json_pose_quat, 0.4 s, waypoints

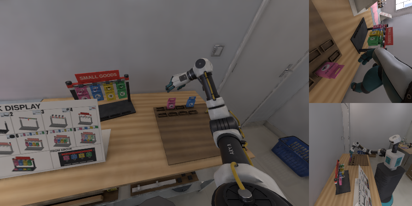R 565 -482 188, 54 -13 -83, 20 98 -2, 62, tips 15 8 124, 23 85 125, 6 85 125, -10 40 66, -21 39 60. Base. Head -31 33. Camera 127 -51 539, 65 -43 -62, -51 -86 6
{"arm": {"position": [0.565, -0.482, 0.188], "rotation": [0.287, 0.094, 0.952, -0.039], "gripper": 0.062, "thumb": [0.015, 0.008, 0.124], "index": [0.023, 0.085, 0.125], "middle": [0.006, 0.085, 0.125], "ring": [-0.010, 0.040, 0.066], "little": [-0.021, 0.039, 0.060]}, "base": [0.000, 0.000, 0.000], "head": [-0.538, 0.568]}

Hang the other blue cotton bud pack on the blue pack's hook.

{"arm": {"position": [0.500, -0.623, 0.133], "rotation": [0.269, 0.155, 0.949, -0.048], "ring": [-0.010, 0.040, 0.065]}}
